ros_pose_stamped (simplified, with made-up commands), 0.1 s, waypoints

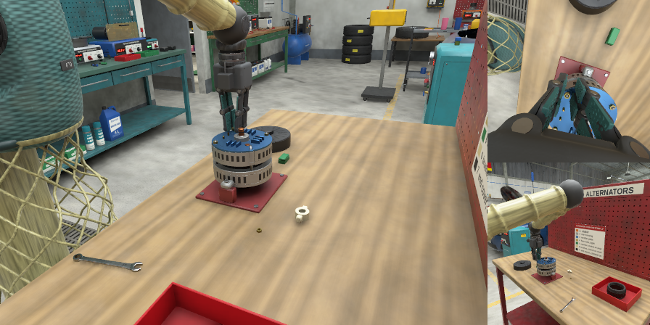R 695 -134 151, 0 -1 -100, 94 -35 0, 17. Camera 802 -954 424, -10 90 -42, 100 9 -4
pose: {position: {x: 0.6952, y: -0.1335, z: 0.1506}, orientation: {x: 0.821, y: 0.571, z: -0.004, w: 0.002}}
gripper: {position: 0.0173}

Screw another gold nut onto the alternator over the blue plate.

pose: {position: {x: 0.6918, y: -0.1333, z: 0.1501}, orientation: {x: 0.736, y: 0.677, z: -0.002, w: -0.001}}
